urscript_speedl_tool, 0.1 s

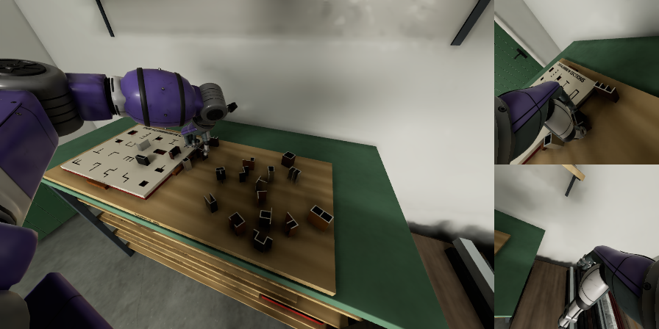R 422 27 -7, 0 100 0, 67 0 74, 96, tips 15 -12 123, 21 106 124, 4 106 125, -13 107 122. L -164 340 482, 0 100 0, 82 0 -58, 15, tips 15 -26 125, 15 -67 126, 7 -44 73, -10 -40 65. Base. Head 27 40. Camera 392, 0 64 77, 100 0 0

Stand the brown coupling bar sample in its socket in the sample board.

speedl(in_tool([0.000, 0.000, 0.000, 0.00, 0.00, 0.00]), a=5) # right
rq_move(0) # right
set_thumb([0.000, 0.000, 0.000]) # right
set_index([0.000, 0.000, 0.000]) # right
set_middle([0.000, 0.000, 0.000]) # right
set_ring([0.000, 0.000, 0.000]) # right
speedl(in_tool([0.000, 0.000, -0.040, 0.00, 0.00, 0.00]), a=5) # left
rq_move(254) # left
set_thumb([0.000, -0.010, -0.005]) # left
set_index([0.004, 0.019, -0.005]) # left
set_middle([0.000, -0.001, -0.016]) # left
set_ring([0.000, 0.000, -0.016]) # left
set_base([0.000, 0.000, 0.00])
set_head([0.00, 0.00])
